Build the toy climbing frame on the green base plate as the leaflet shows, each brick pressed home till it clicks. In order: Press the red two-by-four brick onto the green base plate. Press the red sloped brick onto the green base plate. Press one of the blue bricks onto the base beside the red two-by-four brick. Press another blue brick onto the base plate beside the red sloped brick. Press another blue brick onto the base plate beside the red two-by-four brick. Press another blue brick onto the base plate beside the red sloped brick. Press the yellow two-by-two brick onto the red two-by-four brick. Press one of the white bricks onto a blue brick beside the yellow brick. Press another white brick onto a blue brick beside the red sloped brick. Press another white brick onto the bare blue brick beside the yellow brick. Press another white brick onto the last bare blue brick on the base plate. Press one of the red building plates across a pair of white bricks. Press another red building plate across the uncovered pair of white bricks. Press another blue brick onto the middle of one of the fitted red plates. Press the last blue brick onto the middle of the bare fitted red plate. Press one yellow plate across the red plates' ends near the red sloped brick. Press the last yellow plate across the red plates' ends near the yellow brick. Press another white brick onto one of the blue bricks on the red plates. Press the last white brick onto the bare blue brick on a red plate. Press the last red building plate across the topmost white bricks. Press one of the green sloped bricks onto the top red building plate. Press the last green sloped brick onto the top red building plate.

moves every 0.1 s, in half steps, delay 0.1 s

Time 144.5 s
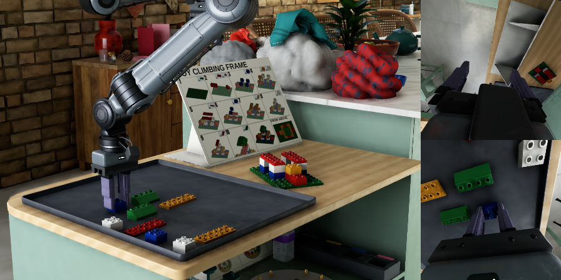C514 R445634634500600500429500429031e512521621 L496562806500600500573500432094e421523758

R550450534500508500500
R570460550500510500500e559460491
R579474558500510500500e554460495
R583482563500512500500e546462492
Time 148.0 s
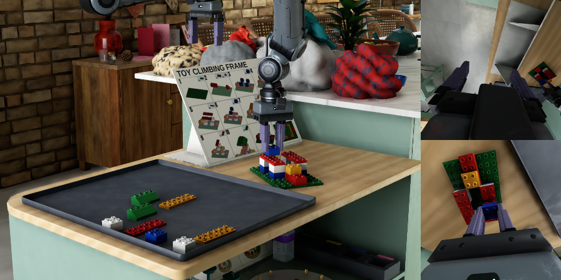C514 R540623704500600500405500468031e540506645 L496562806500600500573500432094e421523758

R498508499
R498510499
R498514499
R498518499
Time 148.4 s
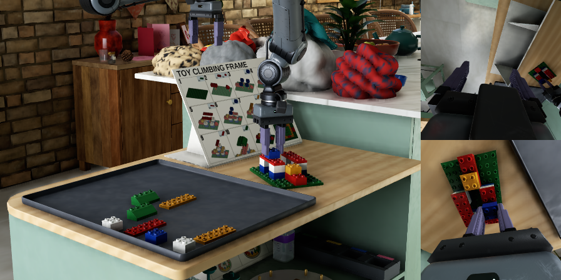C514 R540624703500600500405500468031e539506645 L496562806500600500573500432094e421523758

R497522498
R497524498
R497522498
R498516499
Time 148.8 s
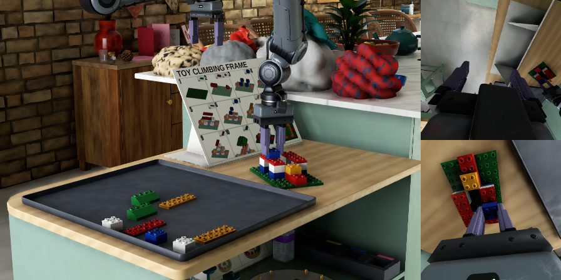C514 R540624703500600500405500468031e539506646 L496562806500600500573500432094e421523758

R500510500
R500508500
hold
hold
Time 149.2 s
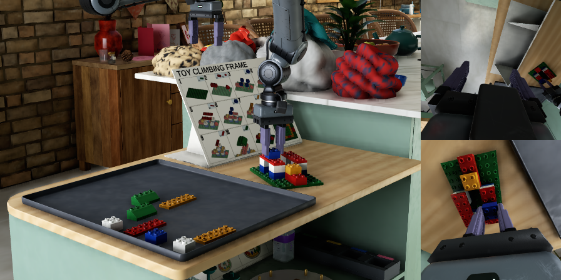C514 R540624703500600500405500468031e539506645 L496562806500600500574500432094e421523758

hold
R500498500
R500490500
hold
R500498500
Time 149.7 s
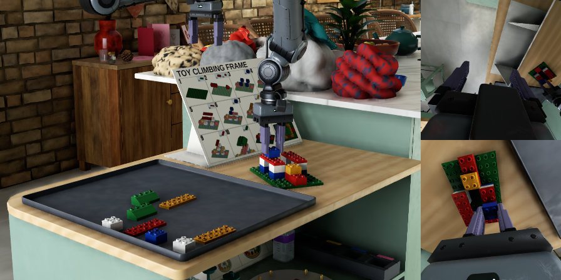C514 R540623703500600500405500468031e540506645 L496562806500600500574500432094e421523758

R500502500
hold
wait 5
R500502500
R499506502
